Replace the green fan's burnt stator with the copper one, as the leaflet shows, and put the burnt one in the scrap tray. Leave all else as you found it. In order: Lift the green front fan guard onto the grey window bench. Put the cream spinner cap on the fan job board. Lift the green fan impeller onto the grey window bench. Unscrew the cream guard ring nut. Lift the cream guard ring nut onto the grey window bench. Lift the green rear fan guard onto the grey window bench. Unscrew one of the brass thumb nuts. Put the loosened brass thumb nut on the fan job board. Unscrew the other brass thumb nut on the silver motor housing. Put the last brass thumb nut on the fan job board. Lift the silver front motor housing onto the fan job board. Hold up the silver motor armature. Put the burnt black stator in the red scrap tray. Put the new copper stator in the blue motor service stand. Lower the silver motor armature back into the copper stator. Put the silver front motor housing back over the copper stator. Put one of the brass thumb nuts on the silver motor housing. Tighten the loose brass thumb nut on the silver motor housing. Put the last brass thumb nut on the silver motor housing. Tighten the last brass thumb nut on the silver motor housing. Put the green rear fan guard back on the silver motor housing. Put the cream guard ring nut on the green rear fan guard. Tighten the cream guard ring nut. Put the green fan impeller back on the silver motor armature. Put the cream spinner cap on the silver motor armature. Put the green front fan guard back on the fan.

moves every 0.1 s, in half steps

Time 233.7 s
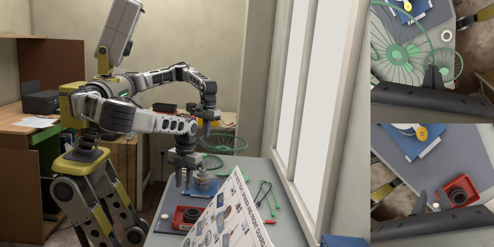C514 R503622509500600500591500457028e457549456 L526602599500600501428499569002e497537664

R471510461498390501500 L435484398
R473512463500388500500 L435490398
R474512462500388500500 L436492402
R473512463500390500500e459500482 L439496408
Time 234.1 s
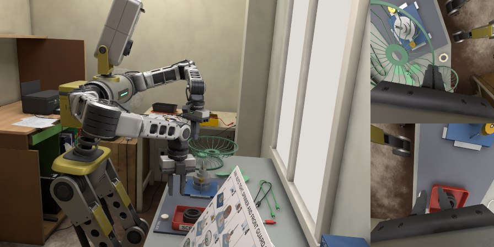C514 R497625500500600500593500537028e448550451 L512599578500600501428500569002e503534648

R473514463500390500500e462496485 L451502424
R474516462500388500500 L466508445
R475520463498396501500 L480510470
R478524469498410501500 L493506488
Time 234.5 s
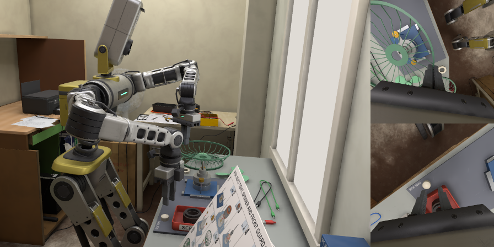C514 R491628492500600500538500592028e439551448 L504601565500600501428500570002e506533636

R484520480500438500500
R492510491500470500500
L500498500
hold
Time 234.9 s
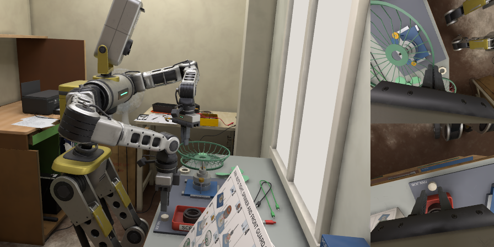C514 R489631490500600500510500599028e436552447 L503601565500600500428500570002e506533636

hold
hold
L501524502
L503546503
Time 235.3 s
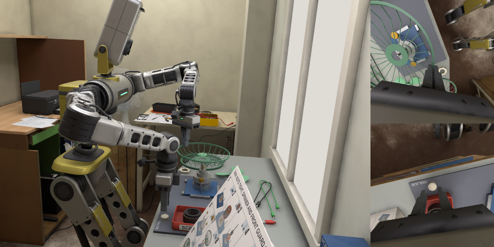C514 R489631490500600500511500599028e436552447 L503604565500600501428500570002e506534636

L503552503
L501542502
L500534500
L500526500e502508496
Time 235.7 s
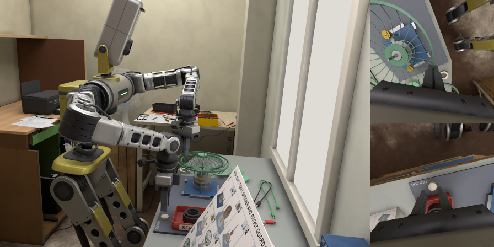C514 R489631490500600500511500599028e436552447 L504613565500600500428500570002e507539635

L500522500e501502494
L500522500e502508496
L502516499
L503508497
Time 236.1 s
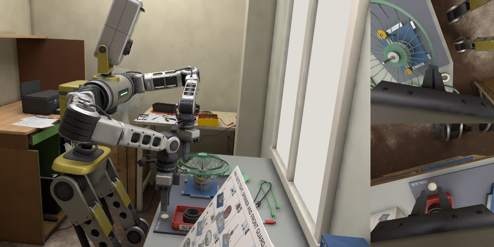C514 R489631490500600500511500599028e436552447 L504617565500600500428500570002e507541634

hold
hold
L500500500
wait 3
L500500500500500500520
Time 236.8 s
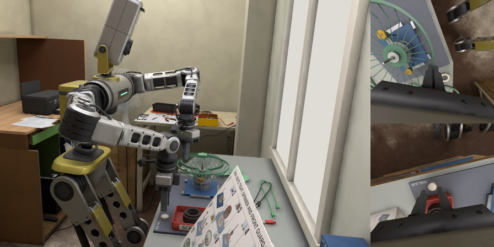C514 R489631490500600500511500599028e436552447 L504617565500600500428500570002e507541634

hold
hold
hold
hold
L502484499
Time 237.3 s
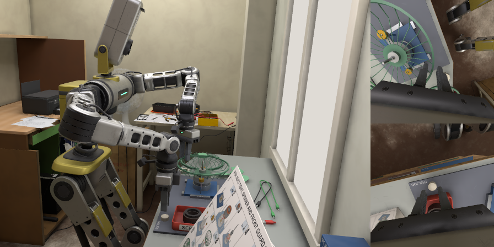C514 R489631490500600500511500599028e436552447 L504617565500600500428500570022e507541634

L503462500500496500500
L502456509500474500500
L501464520500444500500
L501482530500418500500
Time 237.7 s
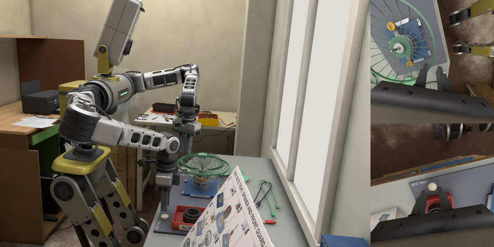C514 R489631490500600500511500599028e436552447 L504609567500600500416500554022e506536637

L501498536500402500500
L500512538500394500500e492490532
L501520540500392500500e491490530
L501524540500392500500
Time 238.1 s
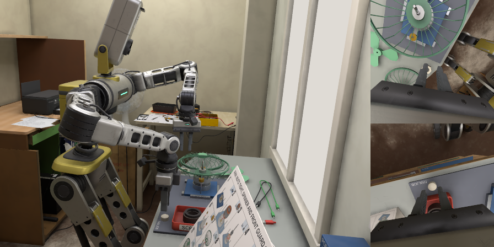C514 R489631490500600500511500599028e436552447 L505611575500600500402500481022e505534644

L501528540500392500500
L501530540500392500500
L500534538500392500500
L500538538500392500500e493506526
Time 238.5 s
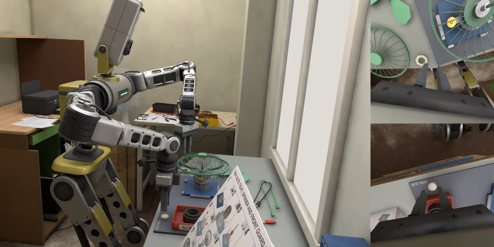C514 R489631490500600500511500599028e436552447 L505617584500600500445500416022e503536651

L500542538500392500500
L503546539500392500500
L501552540500394500500
L500552531500416500500
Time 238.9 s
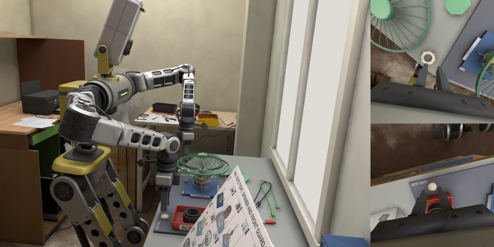C514 R489631490500600500511500599028e436552447 L505627592500600500521500402022e502540657

L501546520500444500500
L500530510500470500500
hold
hold
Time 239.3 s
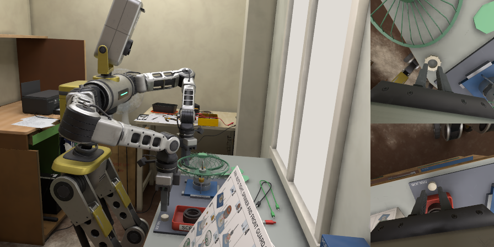C514 R489631490500600500511500599028e436552447 L505634595500600500547500412022e502545658

hold
hold
L500500500500500500540
L500500500500500500540
L500500500500500500539
